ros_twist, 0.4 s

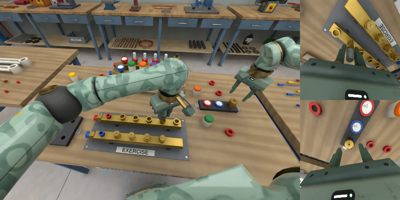R 393 -516 983, 0 1 -100, 94 35 0, 52. L 367 -134 987, 2 1 -100, -17 99 1, 26. Base. Head -14 50. Camera 137 -19 1381, 62 -15 -77, -24 -97 0

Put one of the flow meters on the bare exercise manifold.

right_twist: {linear: {x: 0.000, y: 0.000, z: 0.000}, angular: {x: 0.00, y: 0.00, z: 0.00}}
right_gripper: {position: 0.052}
left_twist: {linear: {x: 0.002, y: 0.002, z: -0.031}, angular: {x: 0.00, y: 0.00, z: 0.00}}
left_gripper: {position: 0.017}
cmd_vel: {linear: {x: 0.000, y: 0.000}, angular: {z: 0.000}}
head: {pan: 0.00, tilt: 0.00}
